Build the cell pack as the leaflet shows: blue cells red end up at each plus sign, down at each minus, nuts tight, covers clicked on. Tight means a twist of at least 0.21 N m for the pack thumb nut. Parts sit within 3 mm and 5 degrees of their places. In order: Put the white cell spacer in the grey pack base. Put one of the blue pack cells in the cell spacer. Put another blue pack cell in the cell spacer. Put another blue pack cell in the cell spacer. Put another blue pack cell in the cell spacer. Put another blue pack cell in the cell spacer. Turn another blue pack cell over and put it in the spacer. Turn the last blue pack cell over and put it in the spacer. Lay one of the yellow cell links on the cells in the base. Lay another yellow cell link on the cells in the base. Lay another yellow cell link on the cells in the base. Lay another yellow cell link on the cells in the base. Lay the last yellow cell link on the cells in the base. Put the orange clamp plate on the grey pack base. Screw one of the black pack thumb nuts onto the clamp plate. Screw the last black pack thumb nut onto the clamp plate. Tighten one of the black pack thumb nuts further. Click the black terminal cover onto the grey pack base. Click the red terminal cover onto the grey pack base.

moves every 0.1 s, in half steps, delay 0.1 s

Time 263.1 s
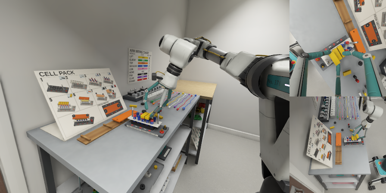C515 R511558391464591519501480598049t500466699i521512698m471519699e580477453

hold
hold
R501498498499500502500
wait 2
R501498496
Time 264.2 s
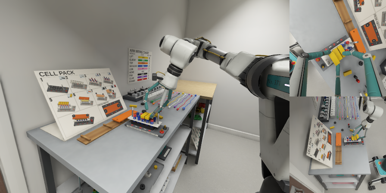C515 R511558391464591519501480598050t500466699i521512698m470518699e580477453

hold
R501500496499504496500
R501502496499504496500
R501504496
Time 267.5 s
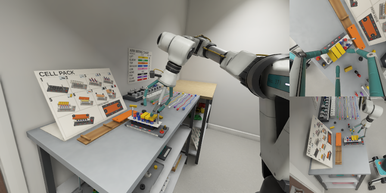C515 R512555394470592523515481597072t500458699i536521699m463522699e578474452

R524500558502598501500
R523510561502602501500e489500496
R522516563503602499500
R522520565504602499500
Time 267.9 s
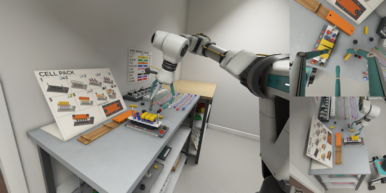C515 R517554404485592535561480577072t500458699i536521699m463522699e576473450

R524524566504602499500
R523528568504602501500
R523532568504602501500e514532517
R523536568504602501500e519532519
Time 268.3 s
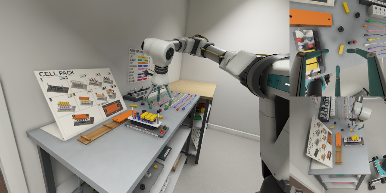C515 R522558415507592539593479531072t500458699i536521699m463522699e575475451

R524538566502598501500e524532518
R521542561502588501500
R517542545502566501500
R512540529502542501500
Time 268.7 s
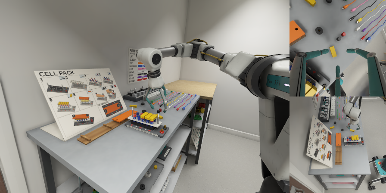C515 R527565426528592529594479473072t500458699i536521699m463522699e579482455

R507528513502522501500
hold
hold
hold
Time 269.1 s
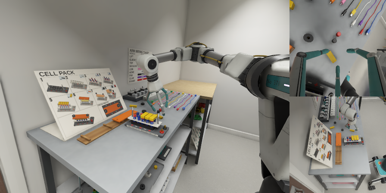C515 R528570429532591525589480460072t500458699i536521699m463522699e579484455

hold
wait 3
R499512497500498500500
R497526497
R497536497
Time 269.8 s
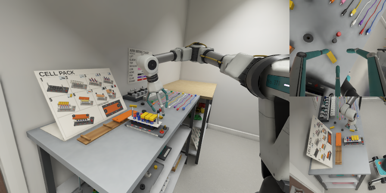C515 R528572429532591525590480461072t500458699i536521699m463522699e579484455

R499536497
R499524497
hold
hold
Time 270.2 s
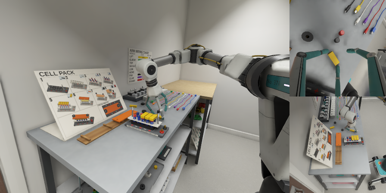C515 R528576429532591525590480461072t500458699i536521699m463522699e578486455

Rm500499500
hold
Rm500499501
Rt500505500i495497500m504496500
Rt500510500i491495500m509494500
Rt500504500i495497500m505496500
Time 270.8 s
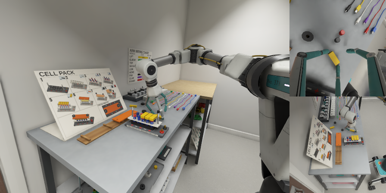C515 R528577429532591525590480461061t500464699i532518700m468519699e578486455

Rt500507499i491495498m509494498
Ri493496498
Rt500508499i493496499m508494499
Rt500508499m507492499
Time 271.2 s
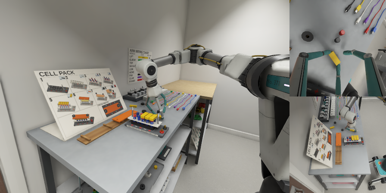C515 R528577429532591525590480461050t500466699i523513698m472519699e578486455

hold
Rm507490498
hold
R501494498
R501474498
R498450493500504500500
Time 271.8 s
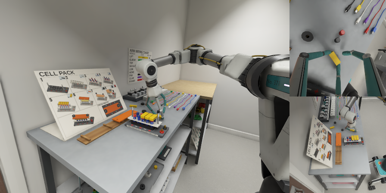C515 R528577429532591525590480461049t500466699i521512698m471519699e578486455

R480424475500524500500
R461412457500546500500e460464475
R442416438501568498500m506489498
R433430427501580498500
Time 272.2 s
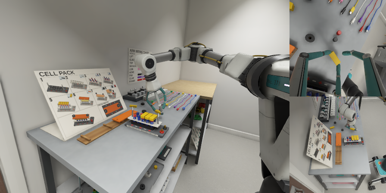C515 R524566425535591520583480448049t500466699i521512698m471519699e573481452

R430446422500588500500
R429456419500590500500
R429466419500590500500
R431474420500588500500
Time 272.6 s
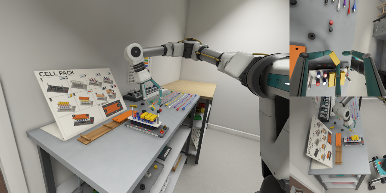C515 R513557412541591502550479416049t500466699i521512698m470518699e563479447

R437486426500582500500e466502481
R446496437500572500500
R464508455500552500500
R479518473499532502500
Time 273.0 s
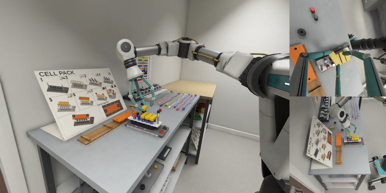C515 R504555401539591486513480403049t500466699i521512698m470518699e558479444

R491518487
hold
hold
R501500496
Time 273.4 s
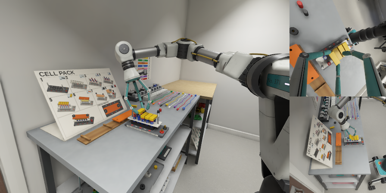C515 R501558397536591481499479402049t500466699i521512698m470518699e557481444

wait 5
R501498498
R499500502499502502500
R499504504
R499508504
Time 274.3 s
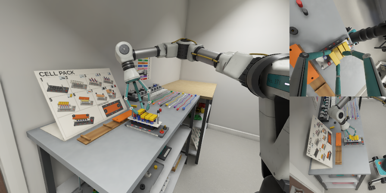C515 R500558397536591480499479402049t500466699i521512698m470518699e557481444

R502510501
R501512498
R503512497
R501512498
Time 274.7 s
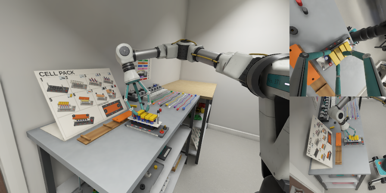C515 R500560398535591480498479402049t500466699i521512698m470518699e558482445

R501510498
hold
hold
hold
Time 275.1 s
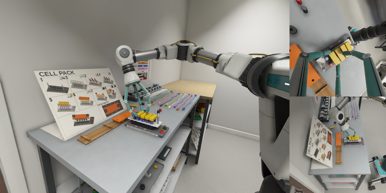C515 R500562398535591480499479402049t500466699i521512698m470518699e557483445

Rt500505499m504492499
Rt500502500m501497500
Rt500499500m499500500
Rt500499500i501501500m499500500
Rt500498500i502501500m499501500
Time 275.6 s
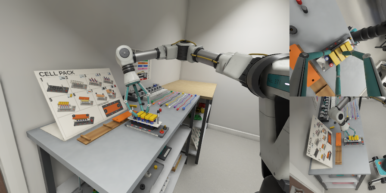C515 R500562398535591480499479402051t500465699i521512698m469519700e557483445

Rt500498500i503502500m498501500
Rt500494500i507504501m495502500
Rt500493500i512507501m494502500
Rt500496500i511506501m497501500
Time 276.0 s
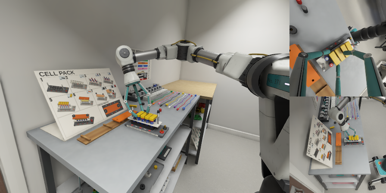C515 R500562398535591480499479402062t500460699i527516699m465521700e557483445

Rm499500500
hold
Ri501501500
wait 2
R501472496i501500500
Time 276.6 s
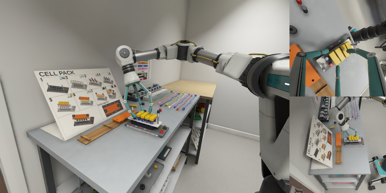C515 R500562398535591480499479402072t500458699i536521699m463522700e557483445

R502446501500502500500
R496426520500512500500
R492428548500526500500
R483452589500548500500
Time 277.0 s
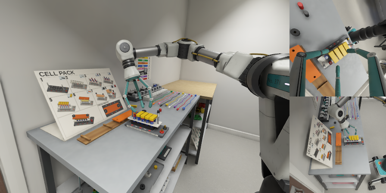C515 R500553401534591478493479402072t500458699i537521699m463522700e560480445

R474478624500566500500
R471504648501578498500e547522531
R471524656501582498500
R469536656501582498500
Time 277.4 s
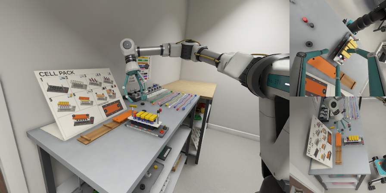C515 R495551418525591468462479410072t500458699i537521699m463522700e566481449

R469544654502582501500
R470552652502582501500
R471556648502580501500
R474558638502574501500
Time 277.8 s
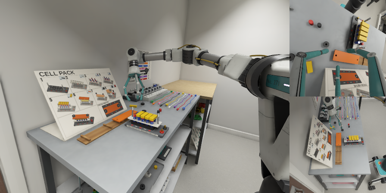C515 R489559443509591459426479436072t500458699i537521699m463522700e570487453

R477556623502568501500
R484550591504550499500
R490538560502534501500
R494524527502518501500
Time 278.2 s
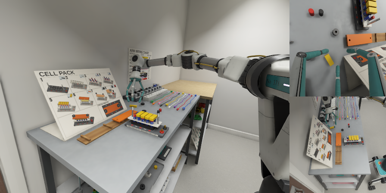C515 R484569463494591459408480468072t500458699i537521699m463522700e570496454

R499510510502508501500
hold
hold
hold
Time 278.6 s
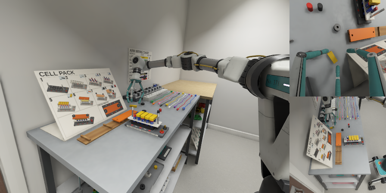C515 R483570465493591460407480471072t500458699i537521699m463522700e570497455

R501498496
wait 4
R502496494
hold
hold
R503496497
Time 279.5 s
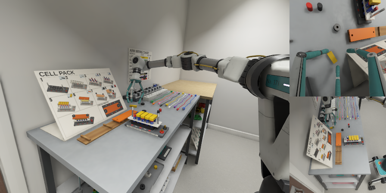C515 R483570465493591460407480471072t500458699i537521699m463522700e570497455

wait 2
R501510496
R501524496
R501534496
R501534498
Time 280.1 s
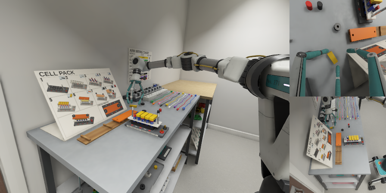C515 R483574465493591460407480471072t500458699i537521699m463522700e570498455

R501522498
hold
R501502496
hold
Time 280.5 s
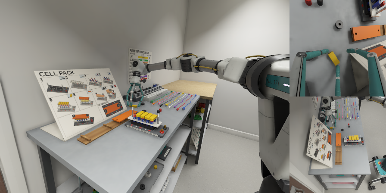C515 R483576465493591460407480471072t500458699i537521699m464521699e570499455

hold
Rt500505500i495497500m505497500
Rt500510500i491495500m509495500
Rt500504499i495497499m505496499
Rt500507499i491495498m509494498
hold
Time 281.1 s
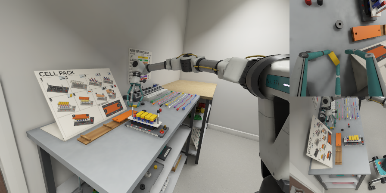C515 R483577465493591460407480471058t500464699i530517699m469519699e570499455

Rt500508499i494497499
Ri496498500m507492499
Rt500507499i498499500
hold
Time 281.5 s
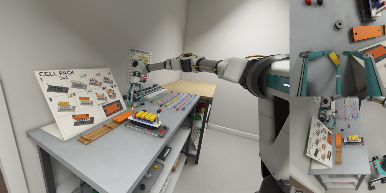C515 R483577465493591460407480471049t500466699i521512697m472519699e570499455

hold
R503482490500496500500m506490498
R505464478500490500500
R510446449500474500500e498470493
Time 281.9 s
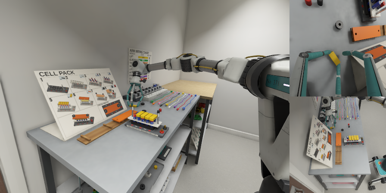C515 R483576464493591460407480470049t500466699i521512697m471519699e570499455

R513434418500458500500
R518428386500440500500
R520426368500428500500
R521428356500422500500
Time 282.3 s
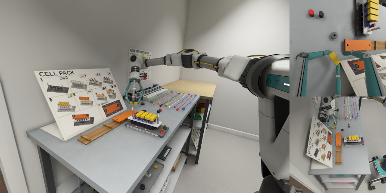C515 R486565449504591460419479445049t500466699i521512697m471519699e570491453

R523432350500418500500
R524436346501416498500
R523442344501416498500e454456467
R524452342501416498500e449458461
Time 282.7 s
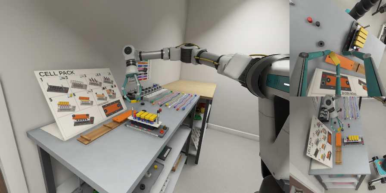C515 R491555426522592467452480414049t500466699i521512697m471519699e565484449

R525462344500418500500
R523486365498428499500
R520510393498442499500
R512534433499464497500
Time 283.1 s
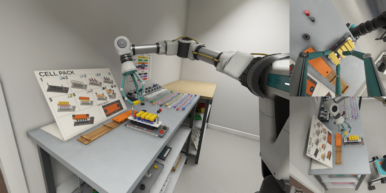C515 R494551406533592477488480403049t500466699i521512697m471519699e559479444

R506544466
R504536487m506490498
hold
R503506497499500502500
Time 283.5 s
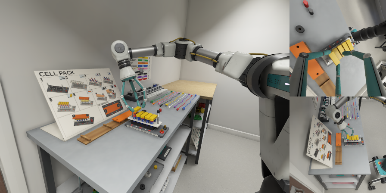C515 R496557400536591481499480402049t500466699i521512697m471518699e554481442

hold
R501498498
hold
hold
hold
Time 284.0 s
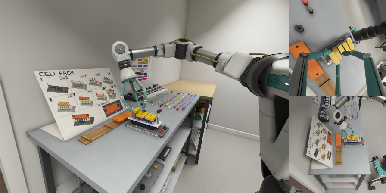C515 R496558400535592481499480402050t500466699i521512697m471518699e554481443

R501498498
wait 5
R501498498500502500500
R500500500498502499500
R499504502498504499500
R500508500
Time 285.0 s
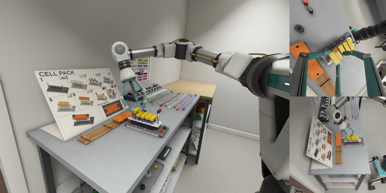C515 R495558400535591480498479402050t500466699i521512697m471518699e554482443

R501512498
R501512498
R503514499
R503512499
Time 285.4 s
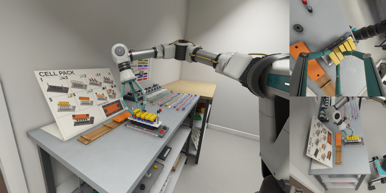C515 R495560401535591479497479402050t500466699i521512697m471518699e554483443

R503510497
hold
hold
hold
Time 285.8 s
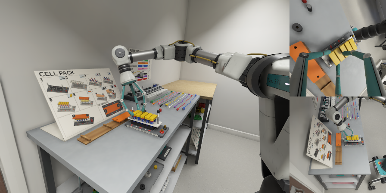C515 R495562401535591479497479402050t500466699i521512697m471518699e554484443

Rt500505499m504492498
R501498498t500502500m501497500
Rt500499500m500501500
Rt500498500i501501500m499501500
Rt500498500i502501500
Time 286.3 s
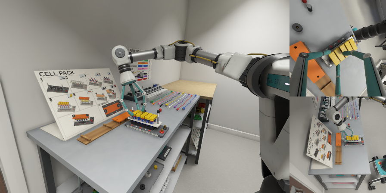C515 R495562401535591479497479402051t500465699i521512697m470520700e554484443

Rt500498500i503502500m498500500
Rt500495500i507504501m495502500
Rt500494500i512507501m495502500
Rt500497500i510506501
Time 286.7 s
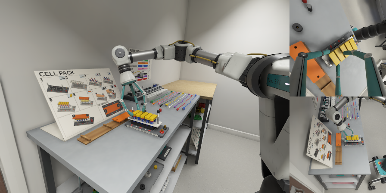C515 R495562401535591479497479402058t500461699i525515698m467520699e554484443

Rt500499500i507504501
Rm499500500
hold
hold
R494478500501494504500
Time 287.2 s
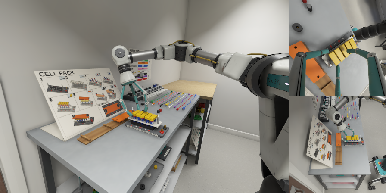C515 R495562401535591479497479402071t500458699i536521699m464521699e554484443

R480460502503488509500
R451444508507470525500
R422446514513452540500e490460478
R402468520516438551500e491466481
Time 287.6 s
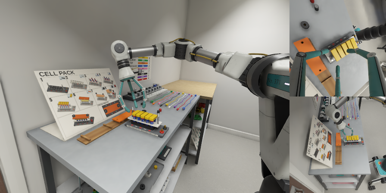C515 R491557402530594484508481402071t500458699i536521699m464521699e554481442

R396498524517436553500
R414542522513446546500
R438576517510460535500
R466588508
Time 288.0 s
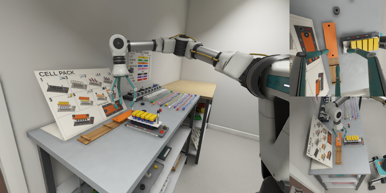C515 R472560407505600498545496411071t500458699i536521699m464521699e552479440

R485578502
R496550499503496505500
hold
hold
